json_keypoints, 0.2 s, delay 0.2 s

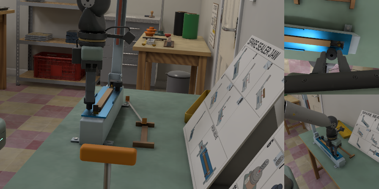R 437 -73 103, 0 0 -100, 21 -98 0, 25. Base. Camera 624 -1092 360, -6 97 -23, 99 8 7
{"arm": {"points": [436.6, -72.7, 222.5, 432.3, -50.3, 102.5, 441.8, -94.7, 102.5]}, "base": [0.0, 0.0, 0.000]}

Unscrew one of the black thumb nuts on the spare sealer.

{"arm": {"points": [435.3, -71.7, 222.5, 427.1, -67.9, 102.4, 445.0, -76.7, 102.6]}, "base": [-0.1, 0.0, 0.000]}
